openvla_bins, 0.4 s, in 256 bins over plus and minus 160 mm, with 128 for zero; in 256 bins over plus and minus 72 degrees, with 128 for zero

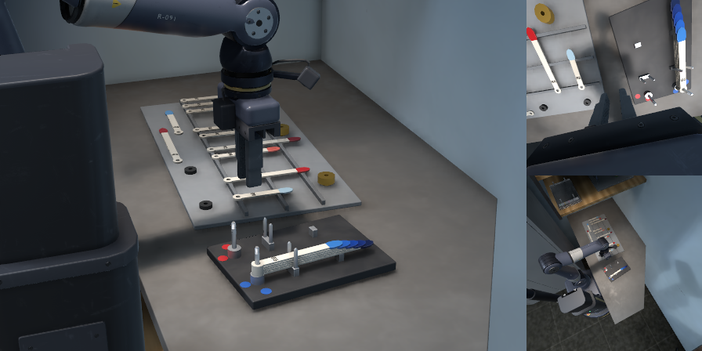R -19 -3 1223, 1 91 42, 40 38 -83, 21. Base. Camera 1402, -1 -90 -43

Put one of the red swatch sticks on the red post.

112 103 197 128 131 129 48 128 128 128
